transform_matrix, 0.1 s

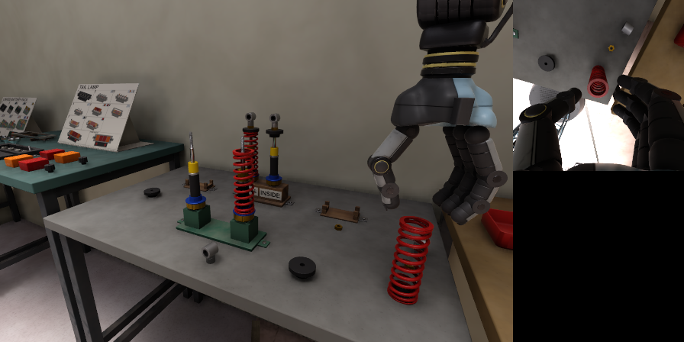R 582 -341 181, 0 0 -100, 19 -98 0, 60, tips 0 -42 176, 30 40 178, 0 41 178, -30 40 178. Camera 141 -244 343, 89 35 -30, 37 -93 0
matrix: 0.983 0.186 0.002 0.582 0.186 -0.983 0.001 -0.341 0.002 -0.001 -1.000 0.181; gripper: 0.060; thumb: 0.000 -0.042 0.176; index: 0.030 0.040 0.178; middle: 0.000 0.041 0.178; ring: -0.030 0.040 0.178

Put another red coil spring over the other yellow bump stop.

matrix: 0.983 0.185 0.002 0.582 0.185 -0.983 0.000 -0.341 0.002 0.001 -1.000 0.177; thumb: 0.000 -0.043 0.176; middle: 0.000 0.040 0.178
